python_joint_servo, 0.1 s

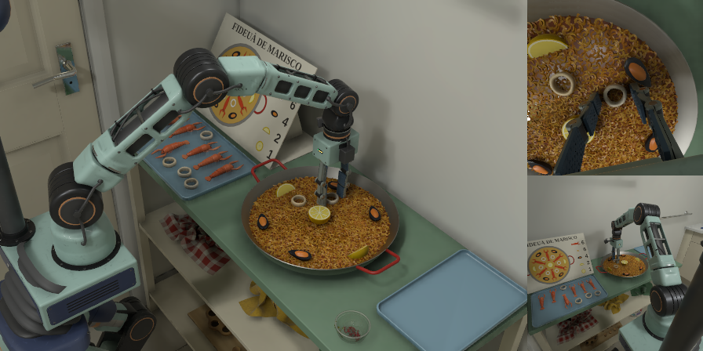R joints 20 45 10 73 -8 62 -99, 616 -149 822, 0 0 -100, 100 -1 0, 51. Torso joints 230. Base. Camera -302 -1101 1898, 47 63 -61, 80 -59 0
arm.servo_j([0.353, 0.791, 0.173, 1.272, -0.135, 1.087, -1.727])
arm.gripper.move(0.051)
torso.move(0.230)
base.move(0.000, 0.000, 0.000)

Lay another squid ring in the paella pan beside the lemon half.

arm.servo_j([0.352, 0.767, 0.176, 1.269, -0.132, 1.112, -1.726])
